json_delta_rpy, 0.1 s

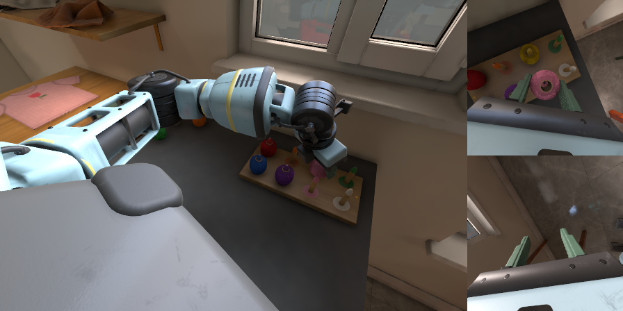R 312 -376 655, 48 0 -87, -87 1 -48, 60. L 585 149 876, 40 -16 -90, -35 -94 1, 52. Base. Head 46 46. Camera 186 58 1263, 49 50 -72, 72 -70 0

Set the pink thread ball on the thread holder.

{"left": {"position": {"x": 0.0, "y": -0.4, "z": -1.4}, "grip": 0.45}}
